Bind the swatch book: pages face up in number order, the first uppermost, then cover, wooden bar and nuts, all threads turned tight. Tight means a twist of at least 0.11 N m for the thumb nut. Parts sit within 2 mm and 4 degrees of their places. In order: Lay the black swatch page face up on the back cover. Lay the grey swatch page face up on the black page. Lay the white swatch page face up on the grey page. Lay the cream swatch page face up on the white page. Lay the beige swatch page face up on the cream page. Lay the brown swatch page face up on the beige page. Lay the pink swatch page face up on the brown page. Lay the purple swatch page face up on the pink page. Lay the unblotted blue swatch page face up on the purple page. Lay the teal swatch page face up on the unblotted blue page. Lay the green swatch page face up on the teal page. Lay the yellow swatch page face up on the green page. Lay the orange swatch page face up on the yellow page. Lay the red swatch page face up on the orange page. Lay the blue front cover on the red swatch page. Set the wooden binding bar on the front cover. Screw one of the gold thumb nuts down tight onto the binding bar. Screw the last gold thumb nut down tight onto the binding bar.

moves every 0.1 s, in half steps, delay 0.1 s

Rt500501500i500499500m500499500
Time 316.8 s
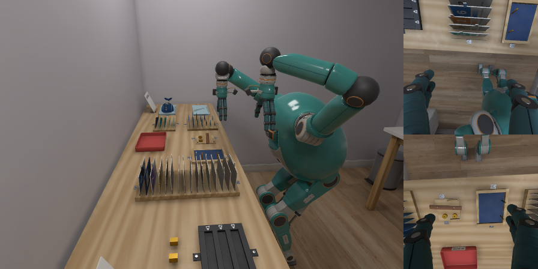C523 R526591534499600500508500400126t500425646i512574647m488574647e540546607 L560574455500600501491500600126t500575645i512426647m488426647e621536416

R500498500t500509500i500491500m500491500
R500496500t500512500i500488500m500488500
R500496500t500511500i500489500m500489500
Rt500508499i500490499m500490499
Rt500507500i500489500m500489500
Rt500506500i500489500m500489500
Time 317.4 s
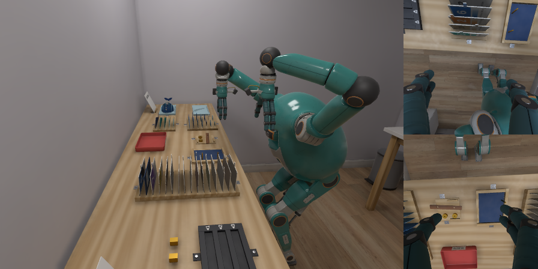C523 R526590534499600500508500400101t500439646i512558647m488558647e540546607 L560574455500600501491500600126t500575645i512426647m488426647e621536416

Rt500506500i500488500m500488500
Rt500507500i500489500m500489500
R500498500t500508500i500489500m500489500
R500490500t500508500i500488500m500488500e490510498 L502492500e498496498
R502476500500500502500t500509500i500488500m500488500e485514495 L502476500e497484495
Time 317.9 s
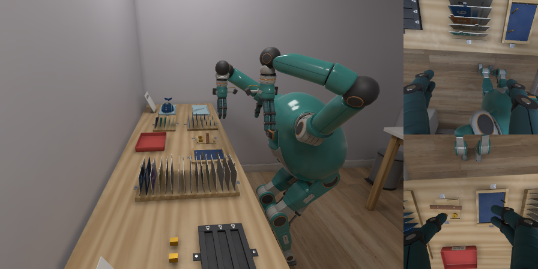C523 R526590534499600500508500400075t500450646i512542647m488542647e539547607 L560574455501600501491500600126t500575645i512426647m488426647e621535416

R500462500t500509500i500488500m500488500e485504493 L502462500500500502500e501468496
R502450500t500509500i500488500m500488500e490490490 L502452500e504456501
R502440500500500502500t500510500i500488500m500488500e494482487 L502444500e507448507
R500448500t500512500i500487500m500487500e500478490 L502448500e509448508
R500454500t500512500i500487500m500487500e504472493 L502454500500500502500e511448508
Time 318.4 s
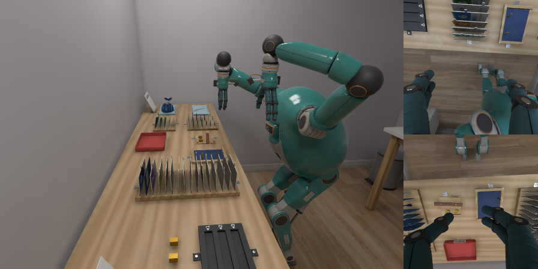C523 R527576534498600499508499400044t500463646i512524647m488524647e537544604 L561561455499600500491500600126t500575645i512426647m488426647e622523417

R502458498t500513500i500494500m500494500e505470493 L500458500e513448509
R502460498500500502500t500513500i500494500m500494500e507470493 L502460500e513446509
R500460500t500513500e509468494 L502460500e514444511
R500460500t500504499i500495499m500495499e513468494 L500460500e516442513
R500462500t500510496i500490497m500490497e514472493 L500460500e515440517
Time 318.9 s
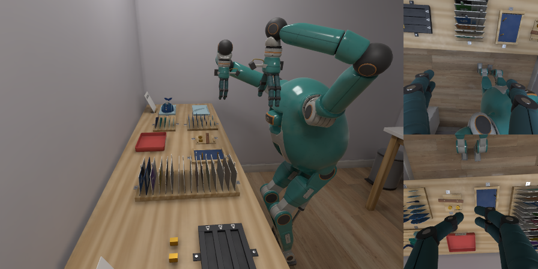C523 R527564534497600499508500400014t500482646i512513647m488513647e539535603 L562549455499600500491500600126t500575645i512426647m488426647e626508420

R498466500t500502499i500499499m500499499e516476491 L498464502e515438519
R496480499500500498500t500508498i500496498m500496498e518482491 L494478501500500498500e514438523
R494496499501500496500t500510496i500494497m500494497e512500492 L492494500501500496500e504456519
R494510501t500511496e501516494 L492506498
Rt500497502i500505502m500505502
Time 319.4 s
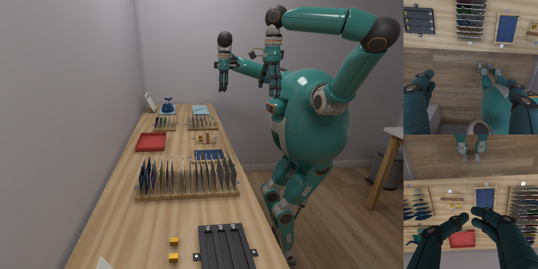C523 R526559534499600500508500400000t500492642i512506644m488506644e543533600 L561543455501600500491500600126t500575645i512426647m488426647e628495425

Rt500493504
hold
hold
B500501500
B501503501
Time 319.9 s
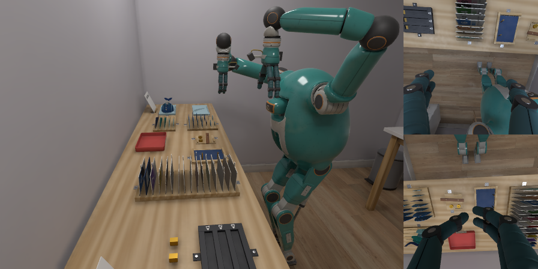C523 R526560534499600500508500400007t500487645i512512646m488512646e542533600 L560543455500600500491500600126t500575645i512426647m488426647e628495425

B503507503
B505511505
B506514506
B507517507
B508520508
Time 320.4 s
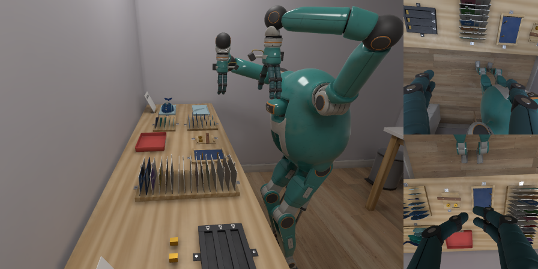C523 R524560527499600500509500400007t500487645i512512646m488512646e539533592 L560543448500600500489500599126t500575645i512426647m488426647e628495418

B509523509
B510526511
B511529512
B512531513
B513533513
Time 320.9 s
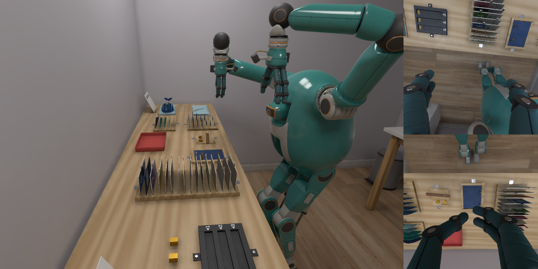C523 R521560508499600500513500401007t500487645i512512646m488512646e532533572 L559543431500600500485500599126t500575645i512426647m488426647e629495402

B514535514
B515536515
B515537515
B515538515
B515538515
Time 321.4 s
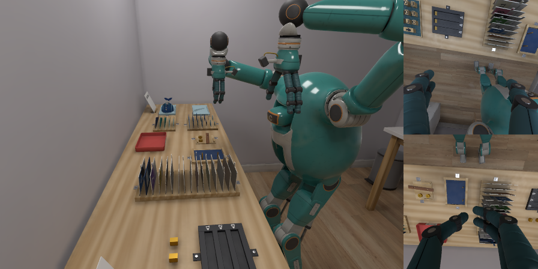C523 R516560480499600500519500402007t500487645i512512646m488512646e524533545 L559543406500600500480500598126t500575645i512426647m488426647e630495381

B515538516
B514538516
B514537515
B514536514
B514535514
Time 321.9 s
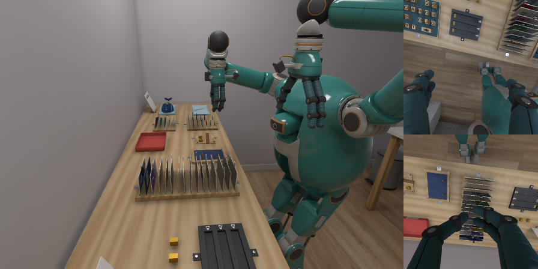C523 R514559452499600500525500403007t500487645i512512646m488512646e518533517 L561543380500600501474500597126t500575645i512426647m488426647e633495359

B514534514
B513532513
B512529512
B510527511
B509524510
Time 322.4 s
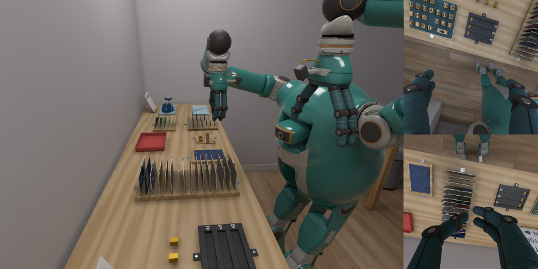C523 R513560427499600500530500404007t500487645i512512646m488512646e514533494 L564543358500600501469499595126t500575645i512426647m488426647e637495342

B509521509
B508518508
B506515506
B504512504
B503508503
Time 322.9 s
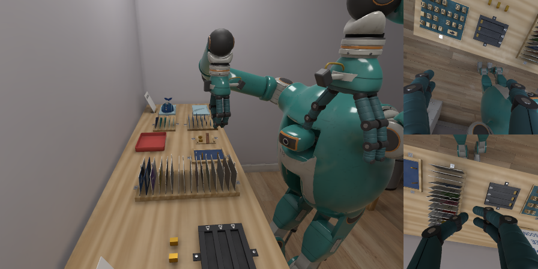C523 R513560413499600500532500405007t500487645i512512646m488512646e512533481 L566543345500600501466499594126t500575645i512426647m488426647e639495332

B502504502
hold
hold
hold
hold
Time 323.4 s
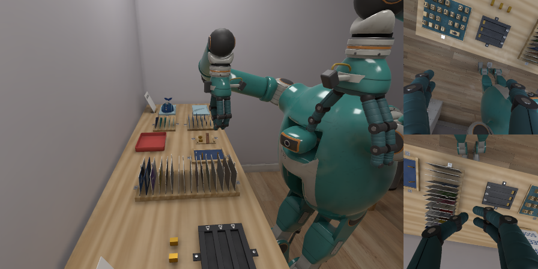C523 R513559411499600500533500406007t500487645i512512646m488512646e512533479 L566543343500600501466500594126t500575645i512426647m488426647e639495331

hold
hold
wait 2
R500500500
R496502499498502500500
R487504495494504501500
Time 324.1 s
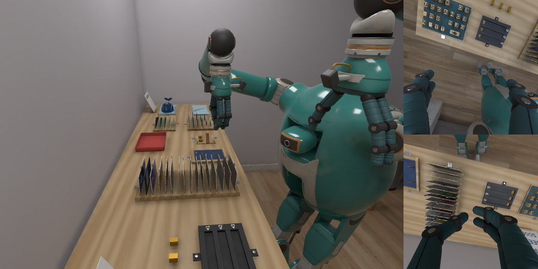C523 R513559411499600499533500405007t500487645i512512646m488512646e512533479 L566543343500600501466500594126t500575645i512426647m488426647e639495331

R475508493487506504500
R465512491483510505500
R453514489478512508500
R440512486473514511500e494516542
R429512488469516512500e493518547
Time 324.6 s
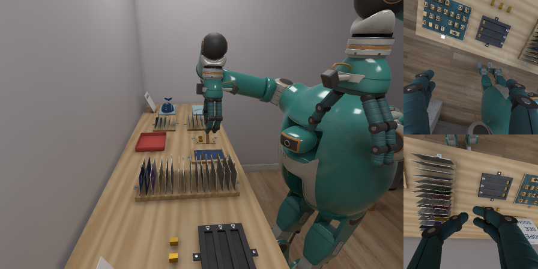C523 R503562408494599484525486404008t500487645i512512646m488512646e510537486 L566543343500600501466500594126t500575645i512426647m488426647e639495331

R416510493466518516500e493526554
R404508499464518519500e497530558
R395500508460518525500e499528565
R388498519462518529500e502532570
R384492532462518535500e506534573
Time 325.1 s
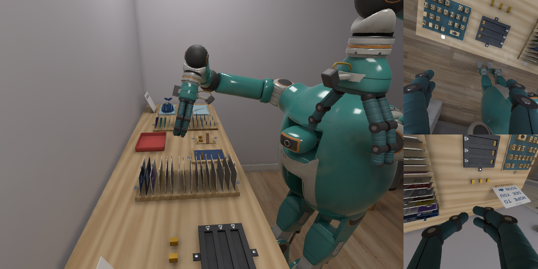C523 R476564407471585456514458410008t500487645i512512646m488512646e509545502 L566543343500600501466499594126t500575645i512426647m488426647e639495331

R386480543464516540500e513528576
R391476556467514544500e517528579
R401468566470510549500e521526580
R416466573476506550500e527524579
R434456577481502553500e532516576
